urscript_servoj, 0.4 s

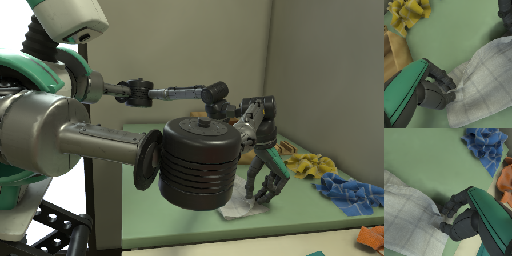R joints 99 30 -84 89 73 -84 54, 570 -62 31, -38 -3 -92, 92 8 -38, 14, tips 15 32 124, 23 61 125, 6 61 125, -10 41 62, -21 39 58. L joints 89 41 -72 103 66 -92 62, 536 113 31, -37 -4 -93, -93 -7 37, 4, tips 15 -37 124, 24 -55 126, 6 -57 125, -10 -41 63, -21 -39 59. Torso joints 140. Base. Camera 261 -688 377, 22 94 -26, 98 -21 4
servoj([1.7332, 0.5287, -1.4702, 1.5528, 1.2755, -1.4628, 0.9431]) # right
rq_move(219) # right
set_thumb([0.015, 0.032, 0.124]) # right
set_index([0.023, 0.061, 0.125]) # right
set_middle([0.006, 0.061, 0.125]) # right
set_ring([-0.010, 0.041, 0.062]) # right
set_little([-0.021, 0.039, 0.058]) # right
servoj([1.5460, 0.7129, -1.2563, 1.7928, 1.1442, -1.6059, 1.0876]) # left
rq_move(243) # left
set_thumb([0.015, -0.037, 0.124]) # left
set_index([0.024, -0.055, 0.126]) # left
set_middle([0.006, -0.057, 0.125]) # left
set_ring([-0.010, -0.041, 0.063]) # left
set_little([-0.021, -0.039, 0.059]) # left
set_torso([0.140])
set_base([0.000, 0.000, 0.0000])

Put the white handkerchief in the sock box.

servoj([1.7330, 0.5524, -1.4766, 1.6072, 1.2178, -1.4335, 0.9798]) # right
rq_move(191) # right
set_thumb([0.015, 0.028, 0.124]) # right
set_index([0.023, 0.066, 0.125]) # right
set_middle([0.006, 0.067, 0.125]) # right
set_ring([-0.010, 0.040, 0.065]) # right
set_little([-0.021, 0.039, 0.059]) # right
servoj([1.5391, 0.7347, -1.2611, 1.8431, 1.0850, -1.5749, 1.1161]) # left
rq_move(204) # left
set_thumb([0.015, -0.030, 0.124]) # left
set_index([0.024, -0.064, 0.125]) # left
set_middle([0.006, -0.064, 0.125]) # left
set_ring([-0.010, -0.040, 0.065]) # left
set_base([0.000, 0.000, 0.0002])
